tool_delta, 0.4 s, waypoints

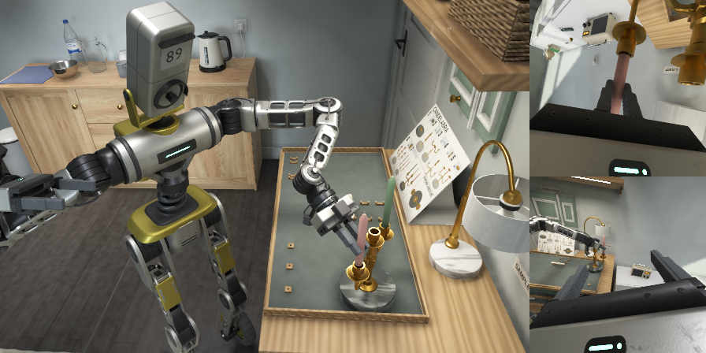R -401 462 619, 100 7 -7, -4 -36 -93, 110. L 187 701 675, 55 50 -67, 78 0 63, 18. Base. Camera 983, -3 58 81, 100 6 0

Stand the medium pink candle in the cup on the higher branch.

R500500500 L510500505500500500482
